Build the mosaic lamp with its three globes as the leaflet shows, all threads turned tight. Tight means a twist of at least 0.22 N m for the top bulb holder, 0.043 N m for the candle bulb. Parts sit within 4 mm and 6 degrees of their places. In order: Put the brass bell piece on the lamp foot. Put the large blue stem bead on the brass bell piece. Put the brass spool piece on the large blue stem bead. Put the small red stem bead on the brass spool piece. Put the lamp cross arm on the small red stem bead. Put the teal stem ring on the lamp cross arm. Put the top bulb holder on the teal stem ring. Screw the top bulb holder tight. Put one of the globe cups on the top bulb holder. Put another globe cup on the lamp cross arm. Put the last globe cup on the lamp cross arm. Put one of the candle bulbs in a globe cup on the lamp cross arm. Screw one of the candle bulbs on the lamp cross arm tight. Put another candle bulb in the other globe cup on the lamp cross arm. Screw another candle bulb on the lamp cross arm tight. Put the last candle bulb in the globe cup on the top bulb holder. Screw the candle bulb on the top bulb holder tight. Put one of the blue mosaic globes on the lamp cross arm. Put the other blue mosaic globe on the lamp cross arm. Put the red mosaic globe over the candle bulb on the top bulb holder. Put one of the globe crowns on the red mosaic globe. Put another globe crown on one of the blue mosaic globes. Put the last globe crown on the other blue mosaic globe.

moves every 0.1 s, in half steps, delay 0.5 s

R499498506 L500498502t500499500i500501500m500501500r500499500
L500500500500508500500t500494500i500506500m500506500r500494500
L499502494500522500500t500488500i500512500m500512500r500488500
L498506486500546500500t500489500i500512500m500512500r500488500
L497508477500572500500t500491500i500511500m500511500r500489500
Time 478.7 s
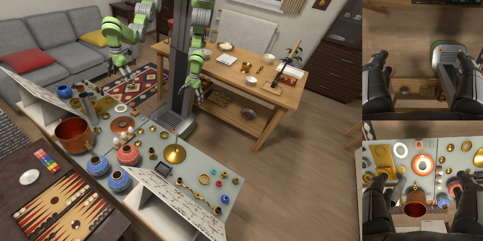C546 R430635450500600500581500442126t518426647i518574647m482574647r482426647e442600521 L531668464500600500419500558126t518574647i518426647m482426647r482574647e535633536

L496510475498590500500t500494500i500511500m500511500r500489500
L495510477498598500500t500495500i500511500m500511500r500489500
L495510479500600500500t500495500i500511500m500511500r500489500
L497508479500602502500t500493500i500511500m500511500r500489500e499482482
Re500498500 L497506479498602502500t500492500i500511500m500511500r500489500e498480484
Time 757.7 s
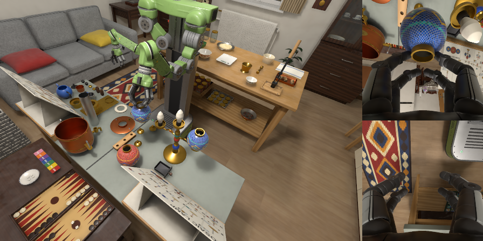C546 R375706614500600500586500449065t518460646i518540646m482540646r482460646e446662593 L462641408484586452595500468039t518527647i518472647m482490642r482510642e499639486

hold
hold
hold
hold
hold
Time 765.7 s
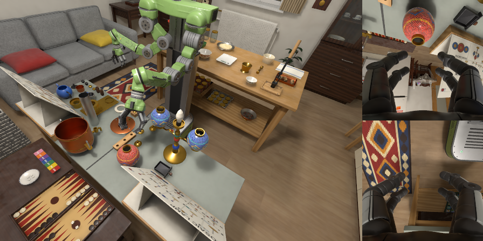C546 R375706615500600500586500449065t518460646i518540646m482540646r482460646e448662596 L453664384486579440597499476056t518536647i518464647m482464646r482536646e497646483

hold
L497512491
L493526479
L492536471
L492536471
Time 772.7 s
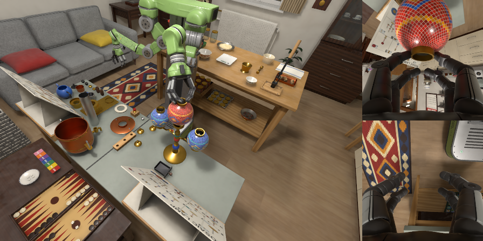C546 R375706615500600500586500449065t518460646i518540646m482540646r482460646e448661596 L512613388521575438594500533039t518527647i518472647m482488643r482512643e513621479

L500510502t500487496i501518494m500499500r500501500
L499514504t500489497i501517495m500498501r500502501
L502516502i501515496m500497501r500503501
L502510502i501516496
Li501516496
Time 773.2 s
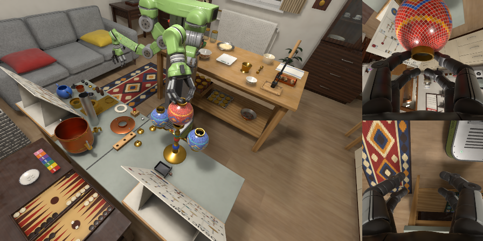C546 R375706615500600500586500449065t518460646i518540646m482540646r482460646e448661596 L512613388521576438594501533039t518527647i518472647m482490642r482510642e514621479

Li501517495
hold
Lt500488497m500501500r500499500
hold
hold
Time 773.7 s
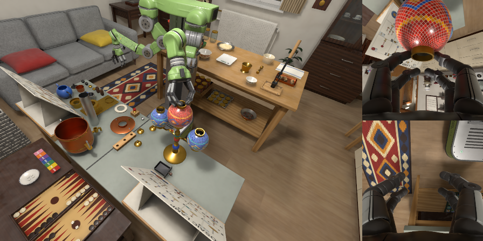C546 R375706615500600500586500449065t518460646i518540646m482540646r482460646e448661596 L512617388521576439594501533039t518527647i518472647m482488643r482512643e514623479

L500498502
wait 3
Lt500494499i500508498
L499498504t500499500i500501500
Lt500501500i500499500m500499500r500501500
Lt500501500i500499500m500498500r500502500
Lt500502499i500498499m500497500r500503500
Lt500503499i500497499m500496500r500504500
L499492506t500508499i500492500m500484502r500516502
L498486512i500494500m500482503r500518503
L495486519t500503500i500497500m500484503r500515503
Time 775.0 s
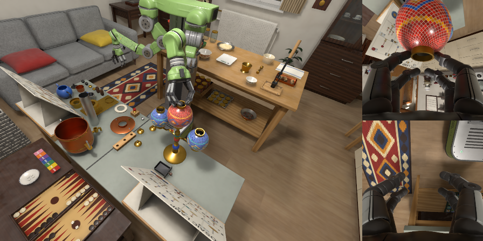C546 R375706615500600500586500449065t518460646i518540646m482540646r482460646e448661596 L512617388521576439594501533042t518529647i518470647m482488643r482512643e514623479

L492490527t500499500i500501500r500509502
L481498544i500501500m500496501
L467508560502502500500m500498500
Re500502500 L445520569504504501500e480516550
L427532572506506501500t500498500i500503500m500503500r500497500e476518551
L417548568508508501500t500492500i500508500m500509500r500491500e474528549
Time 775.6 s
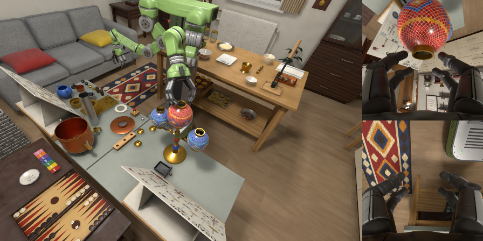C546 R375706615500600500586500449065t518460646i518540646m482540646r482460646e448661596 L511615390521576439594501533057t518536646i518464646m482468646r482531646e513622481

L416562562510508503500t500488500i500512500m500512500r500488500e473536543
L424576559512510504500t500488500i500512500m500511500r500489500
L434586561512512502500t500498499i500504499m500504499r500496499
L448592563512512502500t500492498i500513497m500513497r500487496
L458598564512512502500t500497500i500503500m500502500r500498500
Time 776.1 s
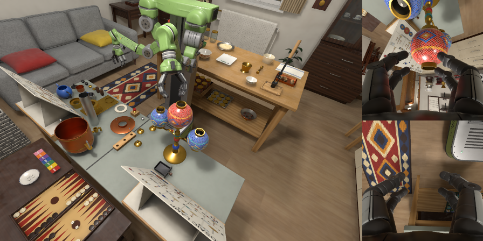C546 R375706615500600500586500449065t518460646i518540646m482540646r482460646e448662596 L498620406518578440596501529052t518534646i518466647m482467646r482533647e508628493

L468602562512512502500t500494499i500508498m500507498r500492498
L475608559512514502500t500502502i500497502m500496502r500504502
L480610556512514502500t500501501
L484612552512512502500
L490614543512510500500i500499500
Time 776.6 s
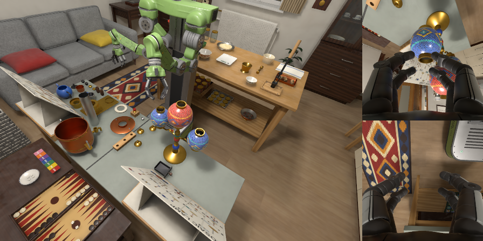C546 R375706615500600500586500449065t518460646i518540646m482540646r482460646e448662596 L481639420512582445598500521028t518523646i518479646m482480645r482520645e505639502

L493616533510510500500
Re500498500 L497612520508508501500e524552530
L499602506506506501500
L501578496504504501500
L501550490502504500500
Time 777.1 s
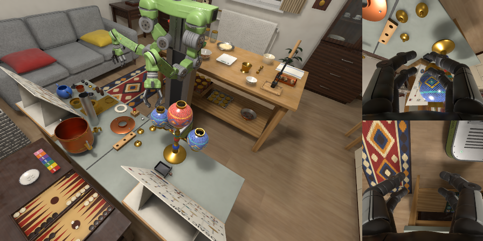C546 R375706615500600500586500449065t518460646i518540646m482540646r482460646e448662596 L473670436504588452600500509024t518520647i518480647m482480647r482519646e511660516

L501524492
hold
L502498502500500502500
hold
hold
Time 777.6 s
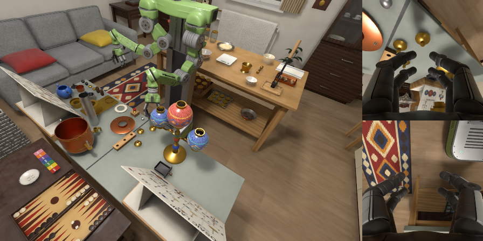C546 R375706615500600500586500449065t518460646i518540646m482540646r482460646e448662596 L472694439502590457600499503024t518520647i518480646m482480647r482520647e515670520

L501516492
L502532484
L503542480
L503542480
L503538482
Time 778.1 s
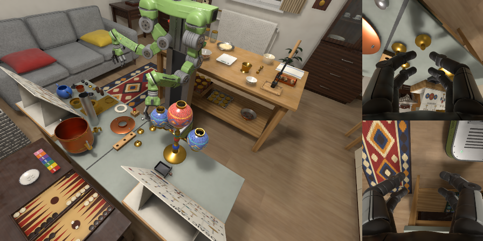C546 R375706615500600500586500449065t518460646i518540646m482540646r482460646e448662596 L472697438501591458600500502024t518520647i518480646m482480647r482520647e515671520

L502528486t501497500i500502500m500503500r500497500
L501516494t501495500i500505500m500505500r500495500
L502506498t500495500m500505500r500495500
Lt500495500i500505500m500505500r500495500
Lt500495500i500505500m500505500r500495500
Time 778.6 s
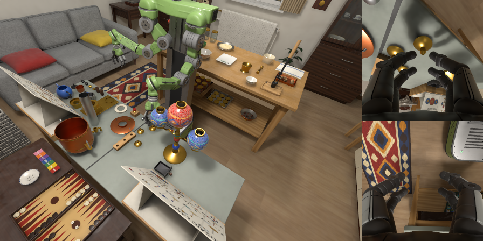C546 R375706615500600500586500449065t518460646i518540646m482540646r482460646e448662596 L472705434501591458600500502024t518520647i518480646m482480647r482520647e515673519

Lt500495500i500505500m500505500r500495500
Lt500498499i500503499m500504499r500497499
Lt500493496i500511495m500510495r500491495
Lt500488494i500518491m500515492r500485492
Lt500487494i500519491m500515492r500485492
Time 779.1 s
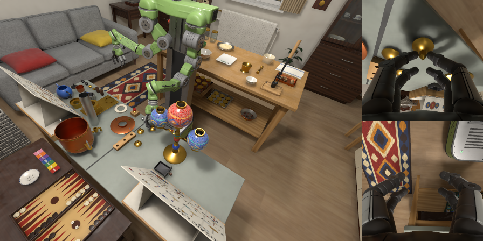C546 R375706615500600500586500449065t518460646i518540646m482540646r482460646e448662596 L473710432501591458600500502013t518514647i518485646m482485647r482515647e515675519

Lt500486494i500519491r500487494
hold
hold
L500476500t500487494
L496450497
